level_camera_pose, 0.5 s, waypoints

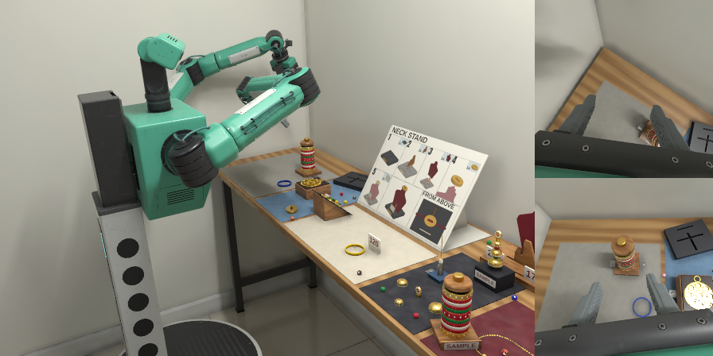R 15 483 1870, 53 75 40, 60 0 -80, 60. L 75 381 2143, 29 91 31, 73 0 -68, 75. Base. Camera 732, -3 36 93, 100 7 0
R504621718553575540560500420060 L519595786529591531573500432075 B500500500

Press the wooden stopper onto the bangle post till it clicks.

done
